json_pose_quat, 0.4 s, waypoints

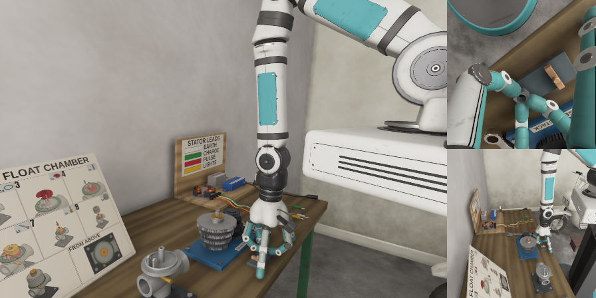R 333 91 8, 0 0 -100, 95 30 0, 14, tips 0 -15 133, 102 -33 138, 9 12 132, -9 13 134, -102 -33 138. Base. Camera -99 594 400, 77 -61 -18, -62 -79 4
{"arm": {"position": [0.333, 0.091, 0.008], "rotation": [0.000, -0.592, -0.806, 0.002], "gripper": 0.014, "thumb": [0.000, -0.015, 0.133], "index": [0.102, -0.033, 0.138], "middle": [0.009, 0.012, 0.132], "ring": [-0.009, 0.013, 0.134], "little": [-0.102, -0.033, 0.138]}, "base": [0.000, 0.000, 0.000]}

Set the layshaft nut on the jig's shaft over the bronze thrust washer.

{"arm": {"position": [0.333, 0.091, 0.040], "rotation": [-0.002, -0.585, -0.811, -0.001], "gripper": 0.000, "thumb": [0.000, -0.009, 0.128], "index": [0.100, -0.032, 0.140], "middle": [0.006, 0.008, 0.130], "ring": [-0.005, 0.006, 0.129], "little": [-0.092, -0.030, 0.144]}}
